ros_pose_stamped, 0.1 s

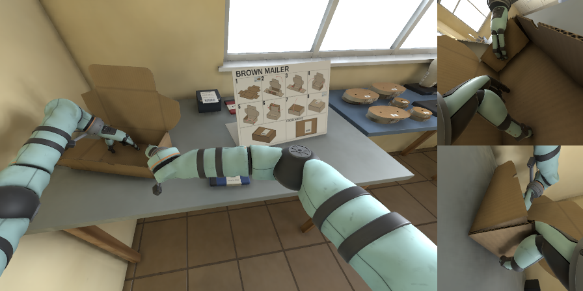R 594 174 27, 54 -7 -84, 53 80 27, 35, tips 10 22 103, 18 67 105, 4 72 106. L 652 328 13, 9 -1 -100, -12 99 -2, 54, tips 14 7 103, 13 -82 105, 5 -37 62. Base. Head -3 30. Camera 216 -6 455, 71 -4 -70, -5 -100 1
right_pose: {position: {x: 0.5941, y: 0.1743, z: 0.0273}, orientation: {x: 0.309, y: 0.908, z: 0.056, w: 0.277}}
right_gripper: {position: 0.0347}
right_thumb: {thumb_x: 0.0096, thumb_y: 0.0224, thumb_z: 0.1029}
right_index: {index_x: 0.0179, index_y: 0.0674, index_z: 0.1051}
right_middle: {middle_x: 0.0040, middle_y: 0.0720, middle_z: 0.1064}
left_pose: {position: {x: 0.6524, y: 0.3278, z: 0.0128}, orientation: {x: -0.059, y: 0.997, z: -0.005, w: 0.045}}
left_gripper: {position: 0.0542}
left_thumb: {thumb_x: 0.0144, thumb_y: 0.0071, thumb_z: 0.1025}
left_index: {index_x: 0.0129, index_y: -0.0823, index_z: 0.1054}
left_middle: {middle_x: 0.0048, middle_y: -0.0369, middle_z: 0.0624}
base: {forward: 0.0000, left: 0.0000, turn_left: 0.000}
head: {pan: -0.052, tilt: 0.520}

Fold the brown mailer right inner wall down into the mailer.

right_pose: {position: {x: 0.5960, y: 0.1744, z: 0.0207}, orientation: {x: 0.309, y: 0.908, z: 0.057, w: 0.276}}
right_gripper: {position: 0.0330}
right_thumb: {thumb_x: 0.0098, thumb_y: 0.0233, thumb_z: 0.1032}
right_index: {index_x: 0.0176, index_y: 0.0659, index_z: 0.1051}
right_middle: {middle_x: 0.0040, middle_y: 0.0710, middle_z: 0.1055}
left_pose: {position: {x: 0.6514, y: 0.3302, z: -0.0049}, orientation: {x: -0.058, y: 0.997, z: -0.015, w: 0.040}}
left_gripper: {position: 0.0390}
left_thumb: {thumb_x: 0.0175, thumb_y: 0.0052, thumb_z: 0.1028}
left_index: {index_x: 0.0149, index_y: -0.0749, index_z: 0.1068}
left_middle: {middle_x: 0.0048, middle_y: -0.0361, middle_z: 0.0632}
base: {forward: 0.0000, left: -0.0001, turn_left: 0.000}
head: {pan: -0.055, tilt: 0.520}
